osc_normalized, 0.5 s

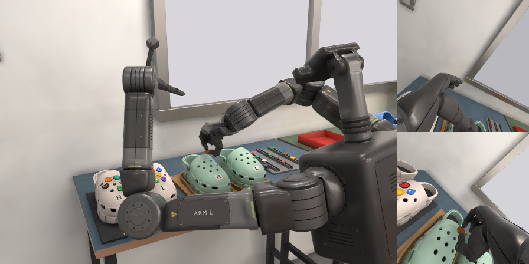R 527 102 145, 31 -11 -95, 95 -6 31, 6, tips 18 31 107, 18 61 109, 6 45 67, -10 41 60, -22 41 54. L 564 233 358, 21 -90 -38, -98 -21 -3, 96, tips 15 12 123, 21 -106 124, 4 -106 125, -13 -107 122, -28 -104 102. Base. Camera -279 761 509, 76 -58 -27, -61 -79 -3

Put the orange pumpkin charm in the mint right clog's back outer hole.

[-0.014, 0.097, -0.070, 0.017, -0.039, -0.149, 1.00, 0.000, 0.000, 0.000, 0.000, 0.000, 0.000, 0.000, 0.000, 0.000, 0.000, 0.000, 0.000, 0.000, 0.000, 0.000, 0.002, -0.003, 0.000, 0.000, 0.000, 0.000, -1.00, 0.000, 0.000, 0.000, 0.000, 0.000, 0.000, 0.000, 0.000, 0.000, 0.000, 0.000, 0.000, 0.000, 0.000, 0.000, 0.000, 0.000, 0.000]
